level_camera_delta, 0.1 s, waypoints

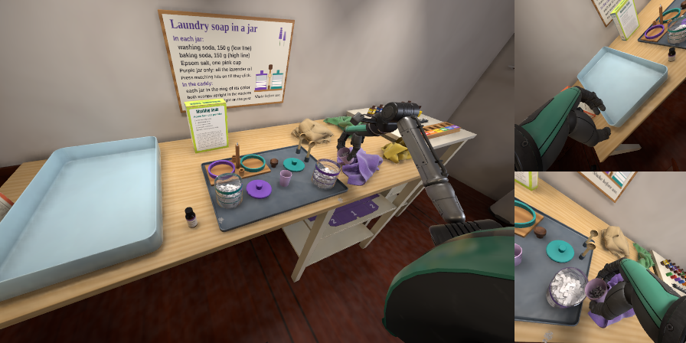R 345 356 560, -2 100 -1, -16 1 99, 37, tips 14 19 124, 23 71 126, 6 70 125, -10 43 56, -22 42 51. L -491 213 75, 1 100 0, 15 0 -99, 33, tips 15 -23 124, 24 -70 125, 7 -70 126, -10 -40 66, -21 -39 60. Base. Head -24 33. Camera 505, 3 64 77, 100 -5 0

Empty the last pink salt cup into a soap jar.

R496502498504499475486t502512498i499494499m500493498r500500500l501499501 L500500500500500500499t500500500i500501500r500500500l500500500 B500500500 E501500
